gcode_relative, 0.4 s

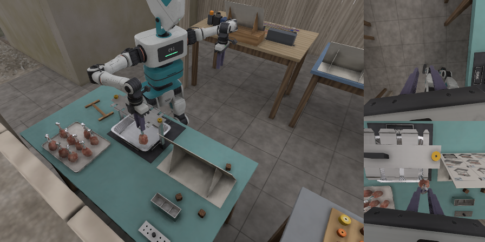R 482 -450 264, 1 -1 -100, 99 13 1, 24. L 340 270 301, 0 0 -100, 33 -94 0, 38. Base. Camera 1246 -767 1091, -56 44 -70, 62 79 -1

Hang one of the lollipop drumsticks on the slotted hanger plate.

T1 G91 G1 X-11.6 Y6.3 Z-4.5 A0.0 B-0.1 C6.2 S20.4
